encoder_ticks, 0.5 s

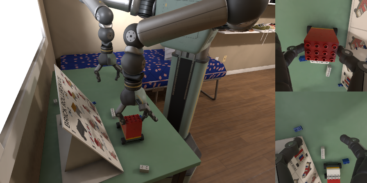R joints 108 54 -119 133 -73 -2 20, 384 -251 136, 1 -1 -100, -83 55 -1, 76, tips 0 -48 145, 23 103 129, 0 46 146, -23 102 129. L joints 101 12 -116 88 -68 13 -49, 540 55 116, -3 2 -100, 82 -56 -3, 57, tips 0 38 144, 23 -87 142, 0 -37 146, -23 -77 145. Torso joints 682. Base. Camera 928 355 530, -70 -51 -50, -62 79 5
3276,2665,699,3562,1216,2021,2271,76,0,-48,145,23,103,129,0,46,146,-23,102,129,3197,2187,728,3044,1273,2194,1487,57,0,38,144,23,-87,142,0,-37,146,-23,-77,145,682,0,0,2048

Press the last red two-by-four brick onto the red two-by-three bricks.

3275,2665,699,3561,1216,2021,2270,76,0,-48,145,23,102,129,0,46,146,-23,102,129,3196,2205,715,3025,1280,2200,1450,42,0,13,139,23,-89,140,0,4,133,-23,-77,145,682,0,0,2048
